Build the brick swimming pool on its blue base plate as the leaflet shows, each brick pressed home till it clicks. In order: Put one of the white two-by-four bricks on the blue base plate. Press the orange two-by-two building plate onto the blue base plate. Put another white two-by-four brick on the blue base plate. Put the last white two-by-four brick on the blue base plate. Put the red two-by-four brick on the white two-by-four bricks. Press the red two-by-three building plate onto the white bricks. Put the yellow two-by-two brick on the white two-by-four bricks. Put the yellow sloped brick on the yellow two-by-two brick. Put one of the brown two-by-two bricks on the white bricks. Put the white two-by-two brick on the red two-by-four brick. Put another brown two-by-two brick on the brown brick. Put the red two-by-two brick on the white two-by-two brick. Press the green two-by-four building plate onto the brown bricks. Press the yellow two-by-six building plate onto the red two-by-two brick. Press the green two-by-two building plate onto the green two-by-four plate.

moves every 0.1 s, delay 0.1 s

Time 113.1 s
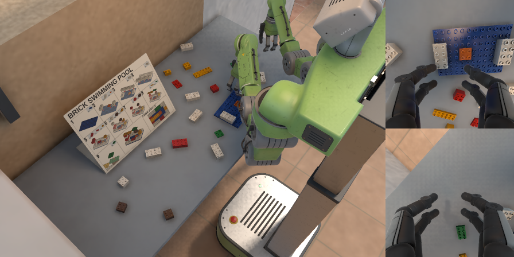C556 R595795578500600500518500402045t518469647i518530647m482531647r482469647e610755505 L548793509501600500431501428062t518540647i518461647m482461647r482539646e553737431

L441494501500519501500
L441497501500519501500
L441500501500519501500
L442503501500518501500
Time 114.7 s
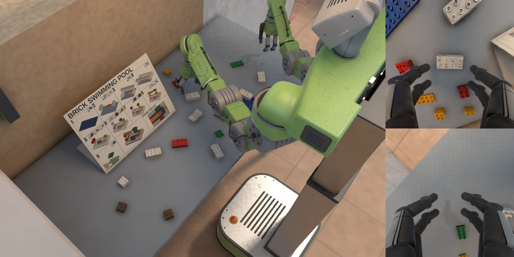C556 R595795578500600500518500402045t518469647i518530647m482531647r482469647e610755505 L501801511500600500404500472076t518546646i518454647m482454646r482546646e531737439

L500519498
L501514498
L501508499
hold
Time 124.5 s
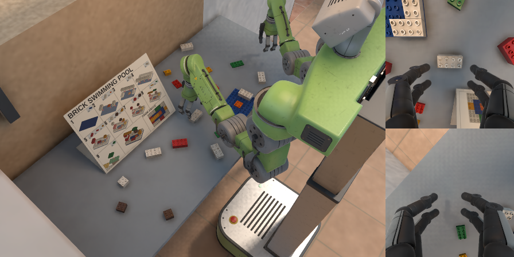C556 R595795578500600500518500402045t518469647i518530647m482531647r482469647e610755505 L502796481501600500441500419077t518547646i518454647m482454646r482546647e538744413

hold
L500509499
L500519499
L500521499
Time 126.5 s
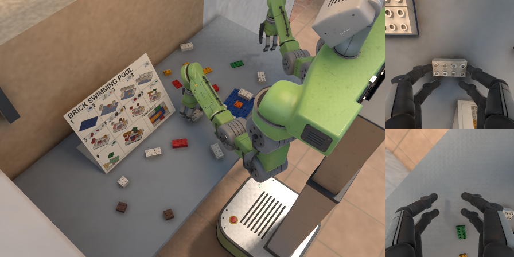C556 R595795578500600500518500402045t518469647i518530647m482531647r482469647e610755505 L502807481500600500441500419059t518536646i518462647m482477645r482523645e539749413

Lm500514495
Lt500481496i500526494m500509497r500491497
Li500527494r500496499
Li500526494r500498500
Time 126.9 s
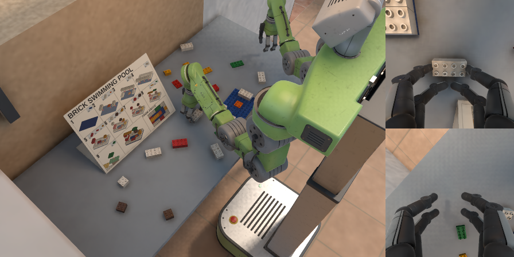C556 R595795578500600500518500402045t518469647i518530647m482531647r482469647e610755505 L502807481500600500441500419058t518535646i518462646m482491640r482508640e539749413

hold
L500496499
L500491499
L500484498
L500479498
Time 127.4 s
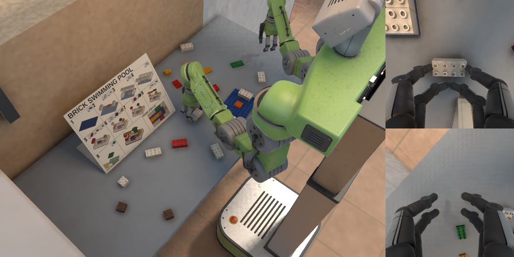C556 R595795578500600500518500402045t518469647i518530647m482531647r482469647e610755505 L502805481500600500441500420058t518535646i518462646m482492640r482508640e539748413

L509477505e501493506
L525479517
L536483526500499500500
L542489529
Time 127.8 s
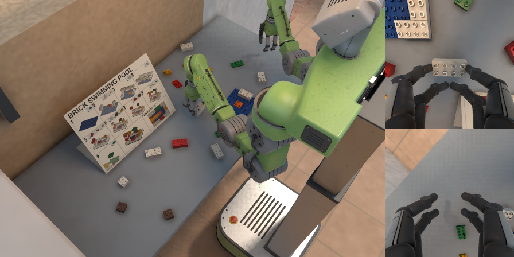C556 R595795578500600500518500402045t518469647i518530647m482531647r482469647e610755505 L509796486500600500441500419058t518535646i518462646m482492640r482508640e541744417

L544493530
L544496530
L543499529500499500500
L543502530
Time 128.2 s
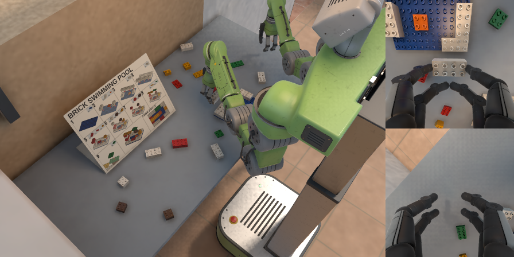C556 R595795578500600500518500402045t518469647i518530647m482531647r482469647e610755505 L528793499500600499442499419058t518535646i518462646m482492640r482508640e547739426

L540505527
L534508523
L525509517
L517507511502499499500
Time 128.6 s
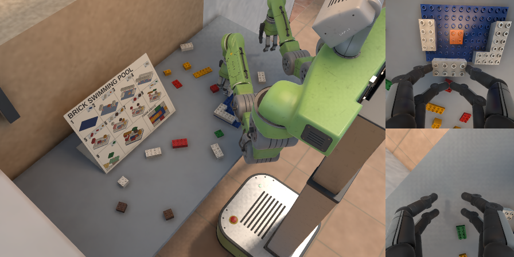C556 R595795578500600500518500402045t518469647i518530647m482531647r482469647e610755505 L545796511499600499442499418058t518535646i518462646m482492640r482508640e552737435

L510505505
hold
L500500499
hold
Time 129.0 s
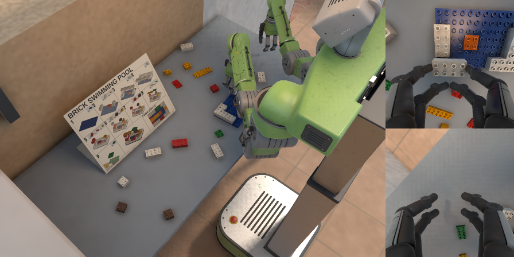C556 R595795578500600500518500402045t518469647i518530647m482531647r482469647e610755505 L548798514500600500443500418058t518535646i518462646m482492640r482508640e553737436

L500499499
L500500499t500472492i500540488m500511495r500488495
L500502499t500461485i500554476m500525485r500475484
L499504499t500460483i500555474m500525484r500475483
L499504499t500458483i500557473m500525484r500475483
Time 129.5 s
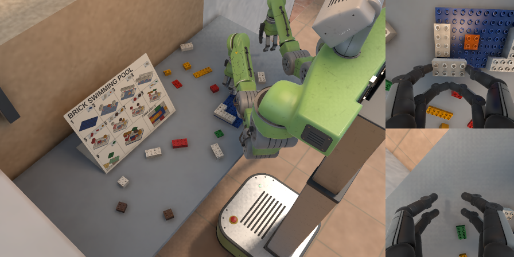C556 R595795578500600500518500402045t518469647i518530647m482531647r482469647e610755505 L548799514500600500443500418056t518535646i518462646m482494639r482505639e553737436

L499504499i500558472
L500505499i500557473
L500506498
L500505498
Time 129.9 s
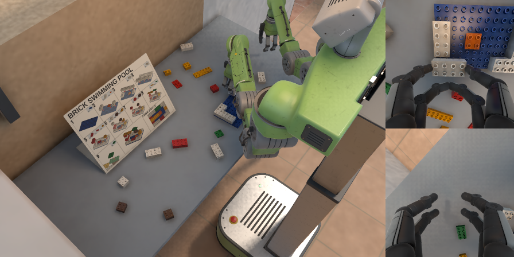C556 R595795578500600500518500402045t518469647i518530647m482531647r482469647e610755505 L548802514500600500443500418056t519534646i518462646m482495639r482504639e553738436

L500505498
L501504498
L501503499
L501501499
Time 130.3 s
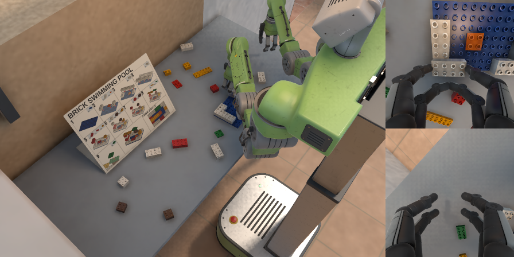C556 R595795578500600500518500402045t518469647i518530647m482531647r482469647e610755505 L548804514500600500443500418056t519534646i518462646m482495639r482504639e553739436

hold
hold
L500499498500501500500
hold
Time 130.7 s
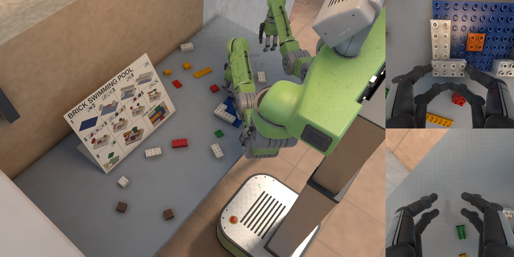C556 R595795578500600500518500402045t518469647i518530647m482531647r482469647e610755505 L548804514500600500443500418056t519534646i518462646m482495639r482504639e553739436

L500499498
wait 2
L500500498
L500501498
L500502499
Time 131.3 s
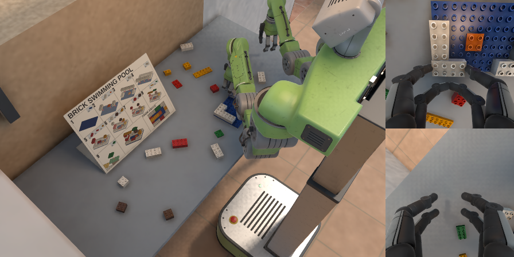C556 R595795578500600500518500402045t518469647i518530647m482531647r482469647e610755505 L548805513500600500442500418056t519534646i518462646m482495639r482504639e553740436

L500503499
L500506498
L500509497
L500513497
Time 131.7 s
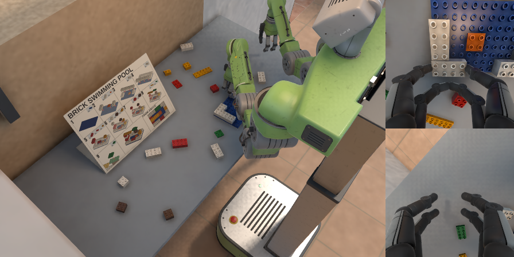C556 R595795577500600500518500402045t518469647i518530647m482531647r482469647e610755505 L548806514500600501442501418056t519534646i518462646m482495639r482504639e553740436

L500515497
L500514497
hold
hold
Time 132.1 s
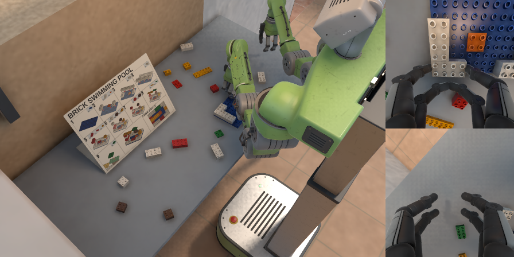C556 R595795577500600500518500402045t518469647i518530647m482531647r482469647e610755505 L548806514501600500442501418056t519534646i518462646m482495639r482504639e553740437

L500505497
L500499498t500468489i500546484m500519489r500481488
L500499498t500489498i500517498m500507497r500493497
Lt500501500i500500501m500500501r500500501
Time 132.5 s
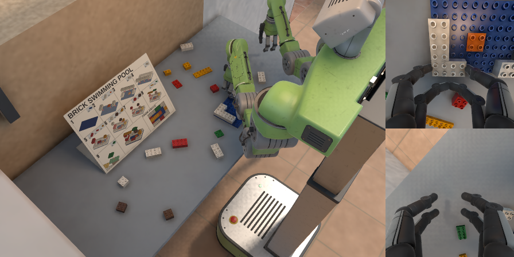C556 R595795578500600500518500402045t518469647i518530647m482531647r482469647e610755505 L548806514501600500442500418057t519534646i518461646m482494640r482505640e553740436

L501499497t500501500i500499500m500499500r500501500
Lt500502500i500499500m500499500r500501500
Lt500502500i500499500m500498499r500501499
Lt500505500i500496500m500492501r500508501
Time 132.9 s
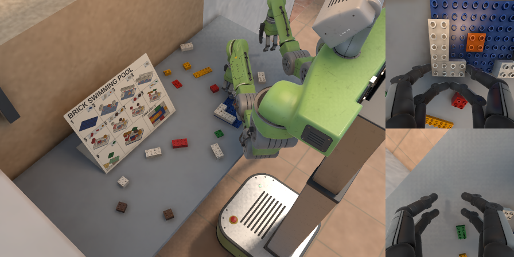C556 R595795578500600500518500402045t518469647i518530647m482531647r482469647e610755505 L548806513500600500442500418063t519537646i518458647m482492640r482507640e553740436

Lt500511500i500489500m500476505r500524505
Lt500509500m500469506r500532506
Lt500505500i500495499m500474504r500527504
Lt500499501i500501500m500484502r500517502
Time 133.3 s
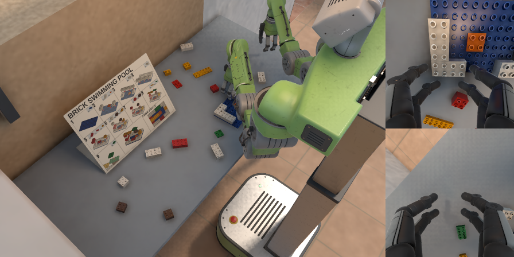C556 R595795578500600500518500402045t518469647i518530647m482531647r482469647e610755505 L548806513500600500442500418081t519547646i518449647m482465646r482535646e553740436

L500499499t500497500i500504500
Li500504500m500496500r500504500
Li500505500m500498500
Li500504500
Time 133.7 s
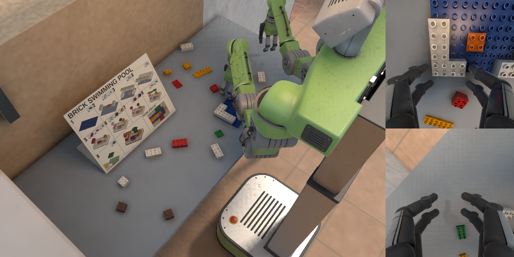C556 R595795578500600500518500402045t518469647i518530647m482531647r482469647e610755505 L548806513500600500442500418074t519544646i518453646m482457646r482543647e553740436

Li500503500
hold
R499498498t500501500i500499500m500498500r500502500 L500498499
R491495497m500499500r500501500 L500493499e500501501
R480492495 L500487498
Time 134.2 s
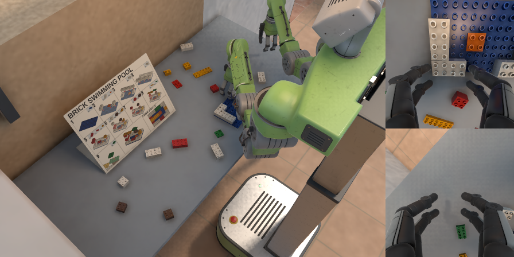C556 R594794577500600500518500402044t518470647i518530647m482530647r482470647e610754505 L548805514500600500442500418071t519544646i518456646m482457647r482543646e553740436

R468490492500499500500 L500483498
R457489490500498500500 L497480497t500497500i500503500m500503500r500497500
R451493489500497500500 L479483487t500491500i500508500m500505500r500495500
R450496489500497500500 L460488477t500494500i500511500r500495500
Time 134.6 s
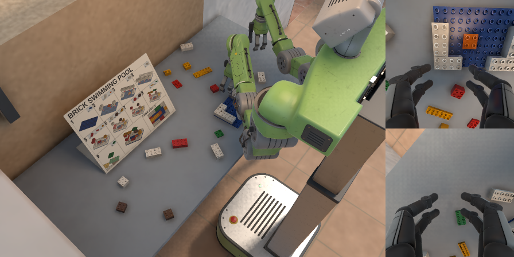C556 R576791574501600500520500402043t518470647i518530647m482530647r482470647e602751505 L544797511500600501442501418066t519540646i518458646m482459647r482541646e551738434

R449499488500498501500 L450491472t500495500i500505500m500505500r500495500
R449501488500498501500 L447492471t500496500i500505500m500505500r500495500
R450503489501497501500 L446493471m500505500r500495500
R451506490501497501500 L446494471t500497500i500506500m500505500r500495500
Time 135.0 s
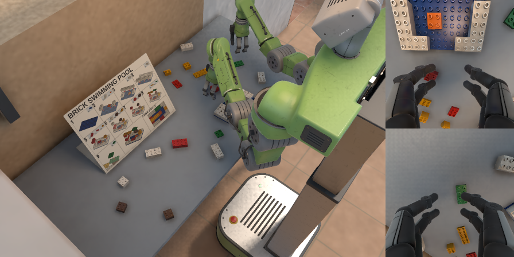C556 R553792570500600500524500403043t518470647i518530647m482530647r482470647e591749505 L521794499501600501442501418052t519534646i518466647m482465647r482535646e543740425

R458508491 L446495471t500489498i500517497m500516497r500484497
R466509492500499500500 L446495471t500498500i500504500m500504500r500497500
R476508494e490495501 L447496471t500502500i500496500m500498500r500502500e479504493
R485506496501499501500 L447497470t500506501
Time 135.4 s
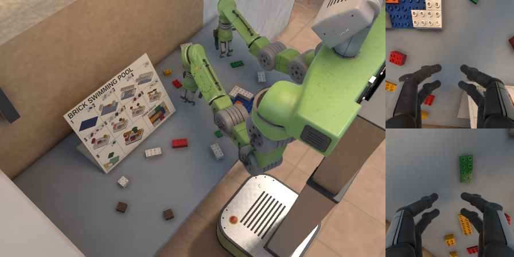C556 R538796567501600499526499403043t518470647i518530647m482530647r482470647e583746506 L497792487501600501442501418041t519530646i518473646m482472646r482529646e534741420

R493503497 L450498466r500504501
L454497461
L460498455
L466498450
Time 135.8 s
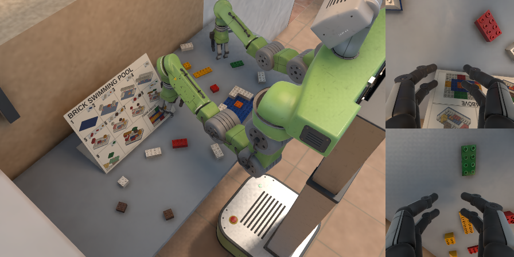C556 R536797566500600500527500404043t518470647i518530647m482530647r482470647e582746505 L477791471501600501442501418050t519533646i518467646m482468646r482533647e527742413

L475498445
L482499442
L489500440
L494500439
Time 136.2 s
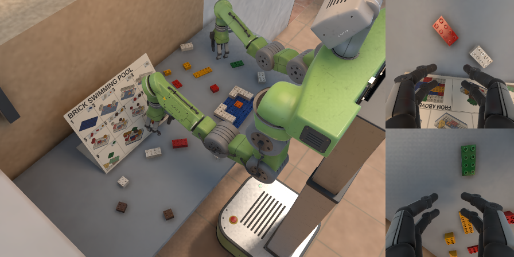C556 R536797566500600500527500404043t518470647i518530647m482530647r482470647e582746505 L467791446500600501442501418050t519533646i518467646m482467646r482533647e529745401

Re499498501 L497500439e513510475
L498501439
L498502439
L498503439
